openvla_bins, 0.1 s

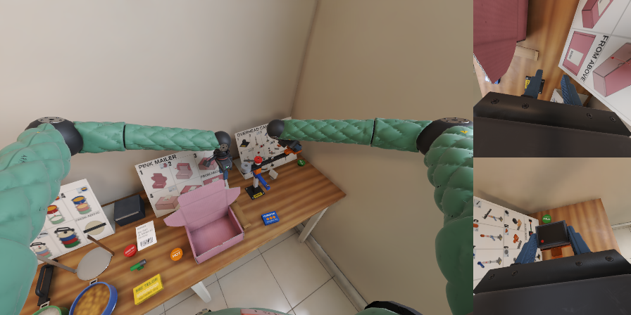R 308 -68 917, 63 28 73, 47 60 -64, 57. L -66 83 867, 0 72 69, -47 -61 64, 37. Base. Camera 863, 0 -72 -69

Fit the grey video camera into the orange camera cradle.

128 129 129 128 128 128 109 128 128 128 128 128 128 87 128 128 128
